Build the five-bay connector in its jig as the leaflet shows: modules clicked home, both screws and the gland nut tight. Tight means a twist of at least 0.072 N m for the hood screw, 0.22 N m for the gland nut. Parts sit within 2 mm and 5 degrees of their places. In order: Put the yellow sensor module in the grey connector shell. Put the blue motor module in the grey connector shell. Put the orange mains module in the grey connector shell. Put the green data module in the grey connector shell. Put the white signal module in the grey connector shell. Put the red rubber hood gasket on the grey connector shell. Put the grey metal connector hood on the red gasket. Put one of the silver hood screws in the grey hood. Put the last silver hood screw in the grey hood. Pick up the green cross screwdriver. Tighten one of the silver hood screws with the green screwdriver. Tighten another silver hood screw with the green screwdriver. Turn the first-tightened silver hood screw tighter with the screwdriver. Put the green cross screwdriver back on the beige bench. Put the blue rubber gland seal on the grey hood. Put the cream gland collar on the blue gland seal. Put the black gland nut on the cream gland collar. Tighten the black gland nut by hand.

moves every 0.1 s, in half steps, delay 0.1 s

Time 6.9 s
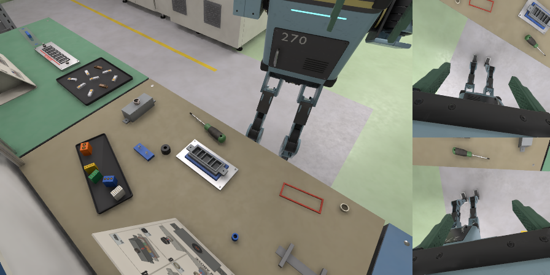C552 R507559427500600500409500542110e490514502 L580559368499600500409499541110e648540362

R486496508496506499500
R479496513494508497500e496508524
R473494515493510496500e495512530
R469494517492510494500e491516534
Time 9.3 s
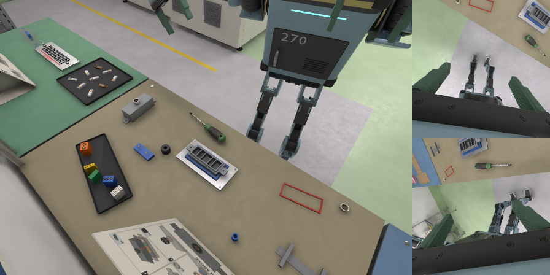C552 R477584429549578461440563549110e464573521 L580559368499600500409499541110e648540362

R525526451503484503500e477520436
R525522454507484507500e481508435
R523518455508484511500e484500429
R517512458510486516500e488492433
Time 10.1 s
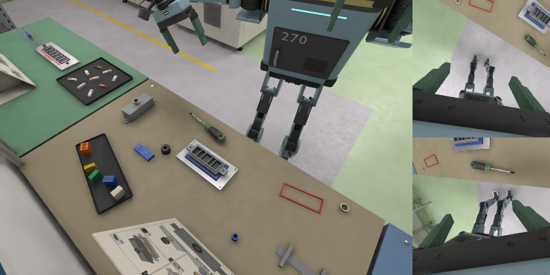C552 R485592412541589481421545542110e458575493 L580559368499600500409499541110e648540362

R496496479512494524500e502470456
R493494482512496524500e505466459
R493488484510496524500e506464466
R492492489508498523500e506470472
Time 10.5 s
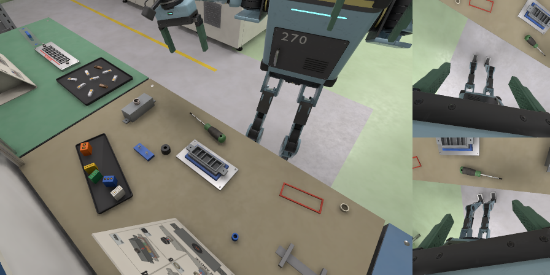C552 R484590407524597491413526541110e458569483 L580559368499600500409499541110e648540362

R490490490510500521500e506474475
R490484490507500518500e507470473
R492486491505500517500e506476480
R493488496504500516500e509480483
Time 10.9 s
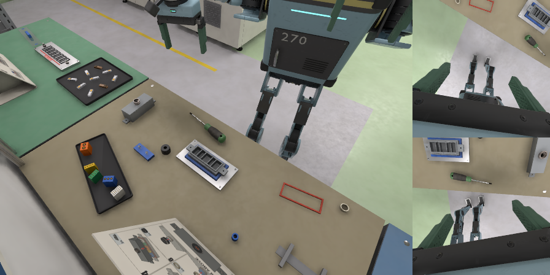C552 R482588405509600497410510542110e460562477 L580559368499600500409499541110e648540362

R494492497504500513500e507478490
R494494497503500509500
R497492497501500504500
hold
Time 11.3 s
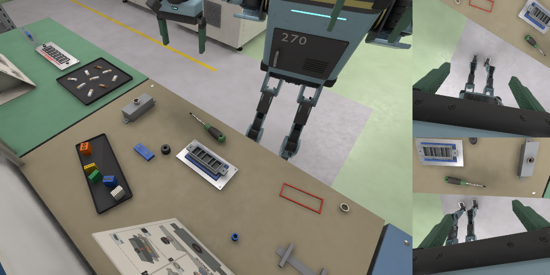C552 R481586404501600500409501542110e461558474 L580559368499600500409499541110e648540362

R500500500501500501500
hold
hold
hold
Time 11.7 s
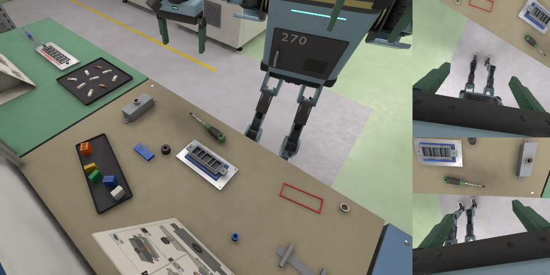C552 R481586404500600500409500542110e462558474 L580559368499600500409499541110e648540362

B505499497
B515496492
B527492486
B537489481
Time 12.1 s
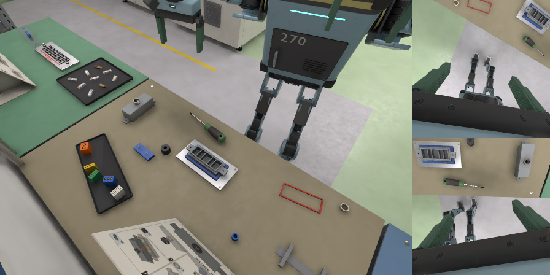C552 R478585404500600500410500543110e460558473 L576559366499600500410499543110e645540360

B546487477
B553485473
B559483470
B562482468
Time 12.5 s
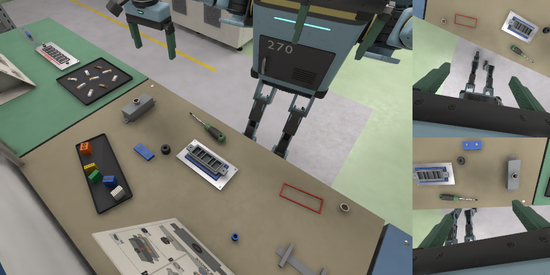C552 R458586397500600500413500550110e447558468 L553559351499600500413499549110e624540342

B562481467
B561481468
B558483470
B552485472
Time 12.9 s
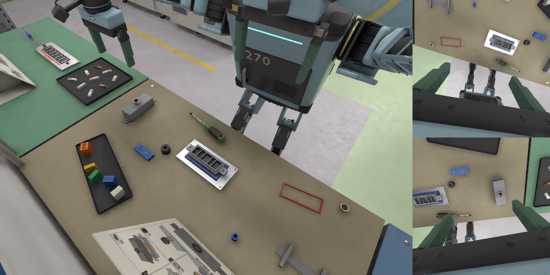C552 R431586390500600500419500558110e428558463 L521559336500600500418499558110e592540320

B545487476
B536490481
B526493487
B515496492
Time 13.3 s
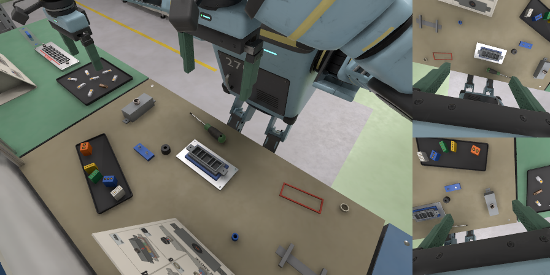C552 R413586387501600500423500564110e413558460 L499559327500600500422500563110e566540306

R505496503499500502500
hold
hold
hold
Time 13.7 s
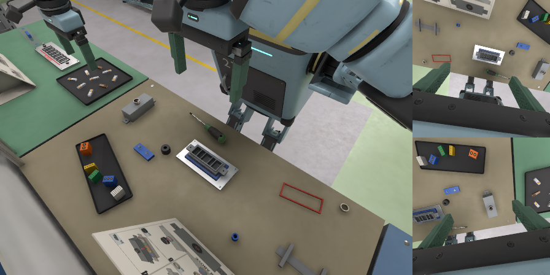C552 R411586388500600500423500564110e411558460 L497559327499600500423499564110e561540303

hold
R498502499
hold
hold
